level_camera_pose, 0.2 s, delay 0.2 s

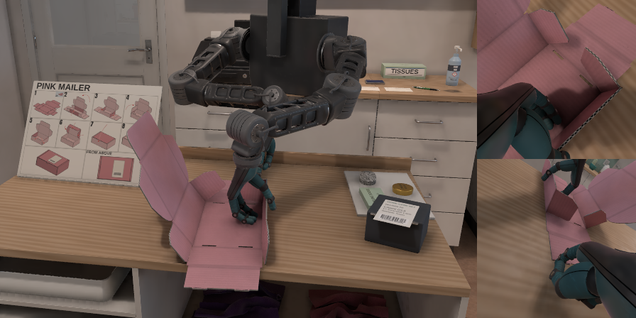R 80 535 1372, 2 100 5, -51 5 -86, 0, tips 32 78 94, 28 108 122, 5 41 64, -10 38 59. L 59 513 1050, 59 80 -4, 77 -58 -25, 41, tips 13 -19 124, 21 -74 125, 4 -75 126, -12 -75 121. Base. Camera 547, 0 34 94, 100 0 0
R520634593502600505449505414000t500500500i500500500m500500500r500500500 L515628512559580496577442475041t500500500i500500500m500500500r500500500 B500500500

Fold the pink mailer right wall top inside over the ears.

R520633593499600500448499414000i502506497m500499501 L515628513559580496577442475039t503498500
